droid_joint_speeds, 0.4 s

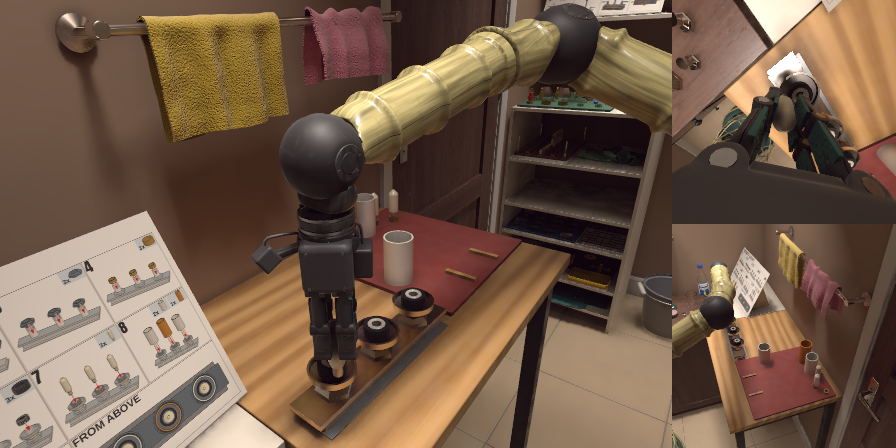R joints 116 7 74 89 -63 -80 -132, 694 196 965, 0 0 -100, 46 -89 0, 22. Torso joints 500. Camera 444 556 1315, 50 -76 -41, -85 -53 -6

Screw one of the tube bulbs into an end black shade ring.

[-0.04, 0.00, 0.00, 0.01, -0.04, 0.01, 0.02, 0.89, 0.003]
